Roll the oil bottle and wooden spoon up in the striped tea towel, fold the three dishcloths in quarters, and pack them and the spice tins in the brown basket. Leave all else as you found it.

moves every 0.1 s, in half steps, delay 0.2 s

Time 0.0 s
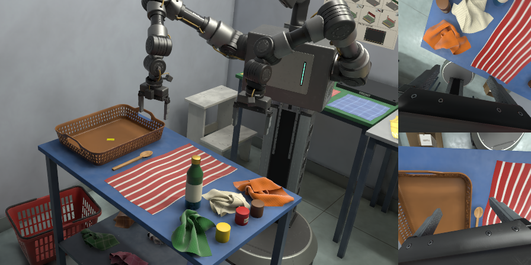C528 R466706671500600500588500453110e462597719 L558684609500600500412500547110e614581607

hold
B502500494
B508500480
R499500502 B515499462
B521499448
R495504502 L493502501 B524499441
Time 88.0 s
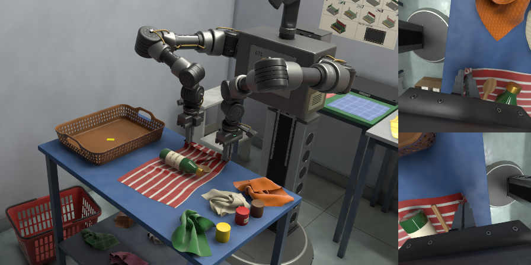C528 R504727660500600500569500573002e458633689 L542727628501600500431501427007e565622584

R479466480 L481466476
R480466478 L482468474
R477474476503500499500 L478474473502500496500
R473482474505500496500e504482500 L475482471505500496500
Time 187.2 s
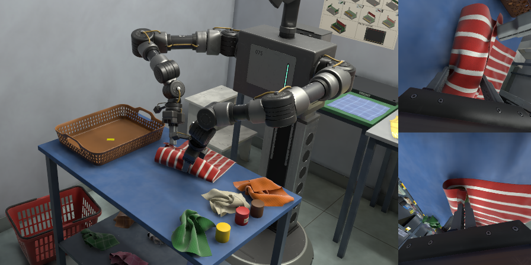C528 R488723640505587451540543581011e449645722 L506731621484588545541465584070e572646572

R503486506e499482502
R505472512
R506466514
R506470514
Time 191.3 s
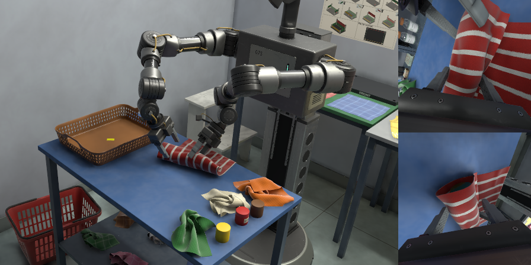C528 R488726637543588518541463583078e461636681 L509730628444574463536562570070e549638609

R511520506 L501502498500498500500
R505514503
hold
hold
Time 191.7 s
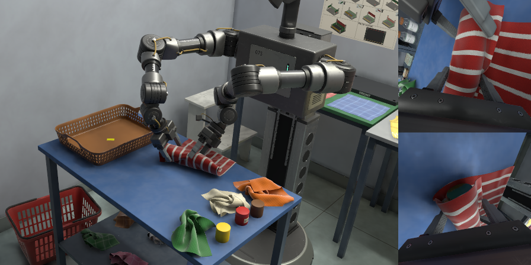C528 R491731638543588518541462583078e461640681 L509730628444574463535562570070e549638609

hold
R500500500500500500490
R500500500500500500490
R500500500500500500490
R500500500500500500490
R500500500500500500490
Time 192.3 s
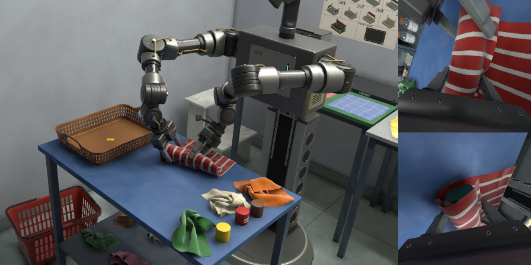C528 R491731638543588518541462583068e461640681 L509730628444574463535562570070e549638609

R500500500500500500490
R500500500500500500490
R500500500500500500490
hold
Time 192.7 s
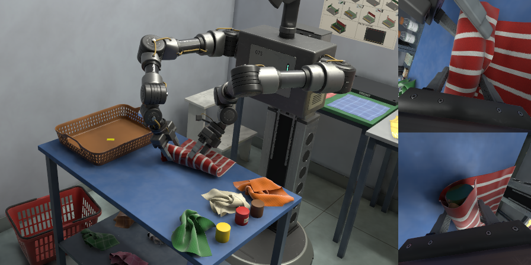C528 R491731638543588518541463583060e461640681 L509730628444574463535562571070e549638609

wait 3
L499500497500500500510
L498498495500500500509
hold
L502500501501500498500
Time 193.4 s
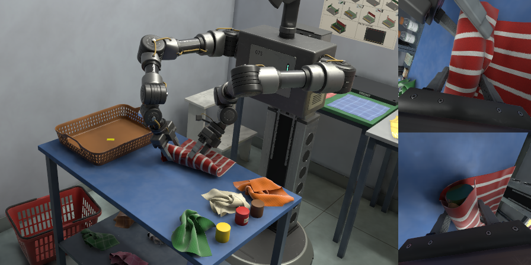C528 R491732639543588518541463583060e461640681 L509730628444574463535562571070e549638608

L503492504507500495500
L502486508516500491500
L504478509525498488500
R503498499 L506476510525500486500
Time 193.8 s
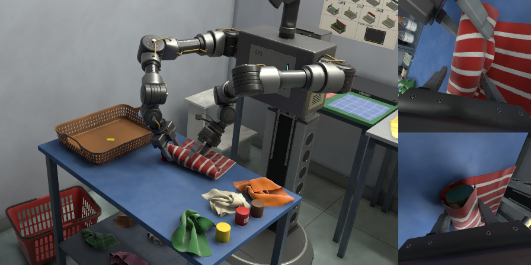C528 R491732639543588518541463583060e461640681 L509729628445576465536559572079e550637606

L505482507517502493500
hold
hold
hold
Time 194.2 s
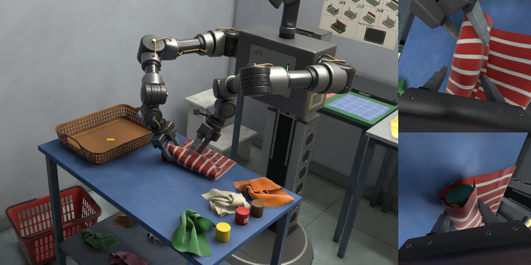C528 R491732638543588518541462583060e461640681 L510725629451584478540545580079e555633596

R499496502491500504500 L502492505508498493503
R499496502480498507500 L502486508516498488500
R502496501476498510500 L502484505517500489500
R502496501476500510500 L501484503519500490500
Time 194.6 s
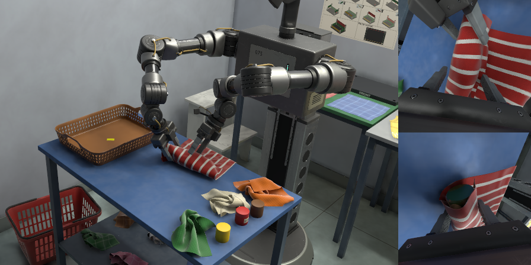C528 R491732638542589516542465584060e460640683 L510724630452586480540541582079e556632594

R500496500476500510500 L500484500519498490500
R500496500476500510500e483492545 L500486500519500490500
R503496499479500509500 L500490500519500490500
R502498501478502511500 L497496496519500490500
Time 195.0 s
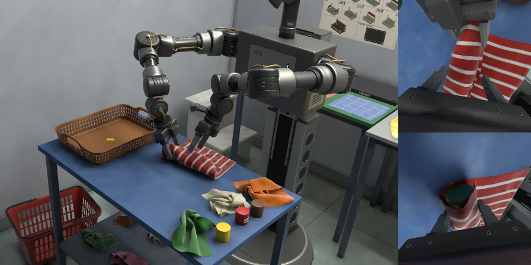C528 R491731639534594500543484589060e455640694 L510721631460591492542526587082e561631587

R502500501476502510500 L498500495517500489500
R500496500476500510500 L498500495517500489500
R499496502478500511500 L497500496519500490500
R500496500478500511500 L497498496519500490500
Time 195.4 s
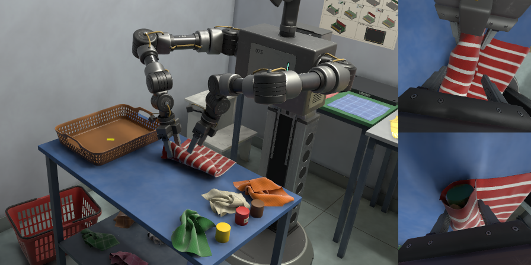C528 R491731639527595484544503590060e452640703 L510720630468594504544511589082e565632581

R502498501476500510500 L498498495517500489500
R501496503476500510500 L497500496517500489500
R501496503476500510500 L497502496519500490500
R502496501478500511500 L497502496519500490500
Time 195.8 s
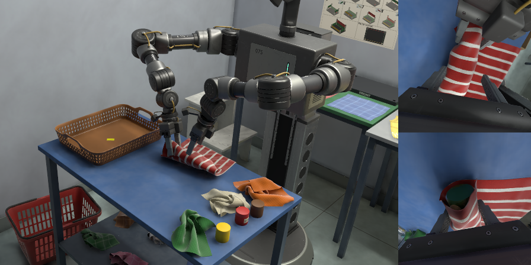C528 R491731639519593468543521588060e450643711 L509720629475595517544495590082e568635577

R502496501478500511500 L498502495519500490500
R500496500476500510500 L498500495517500489500
R500498500476500510500 L497500496517500489500
R501498503476500510500 L496500498517500489500
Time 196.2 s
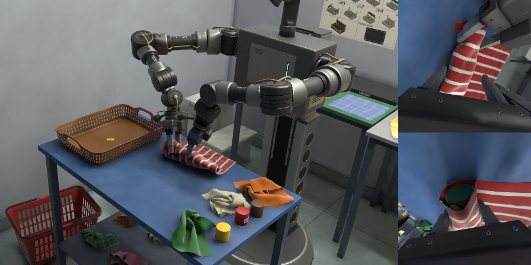C528 R491731639511588453541539583060e449647719 L508720628483594531543479588082e570638575

R501498503476500510500e503532545 L497502496519500490500
R502498501478500511500 L499502497518500492500
R502496501487500507500 L501502498510500494500
hold
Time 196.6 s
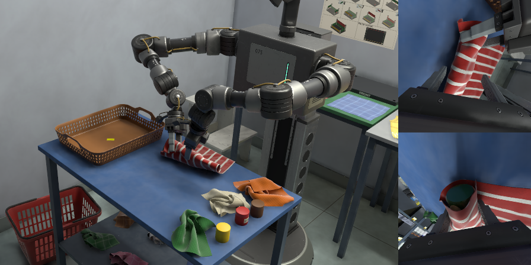C528 R491731639505578438537556574060e450654729 L508720628491590543541464584082e570641575

L500500500
hold
hold
hold
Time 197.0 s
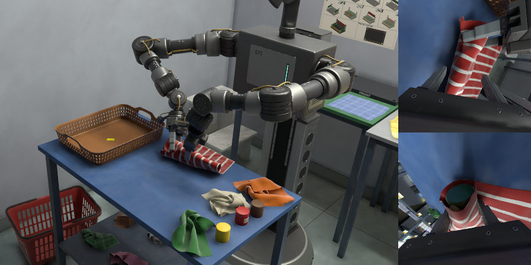C528 R491730639502575434535561571060e450657732 L507720627493588547540459582082e570643575

hold
L502500501
L503510504
L505520507
L506524510
L506524510
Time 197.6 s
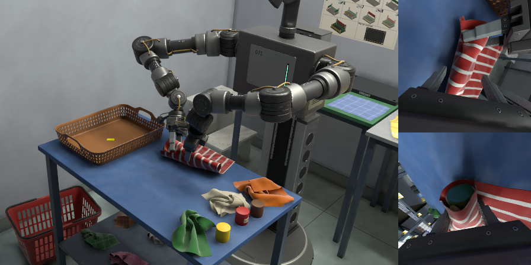C528 R491730639502575434535561571060e450657732 L508722628493588547540459582082e570643575

L507524508
L507524508
L506524510
L504522509e498510504
